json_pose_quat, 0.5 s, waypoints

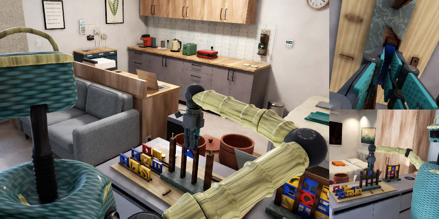R 694 -293 235, -1 0 -100, 83 -56 -1, 11. Base. Camera -429 -320 821, 93 12 -36, 15 -99 4
{"arm": {"position": [0.694, -0.293, 0.235], "rotation": [0.003, -0.883, -0.469, 0.002], "gripper": 0.011}, "base": [0.000, 0.000, 0.000]}

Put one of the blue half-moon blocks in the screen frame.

{"arm": {"position": [0.694, -0.293, 0.208], "gripper": 0.000}}
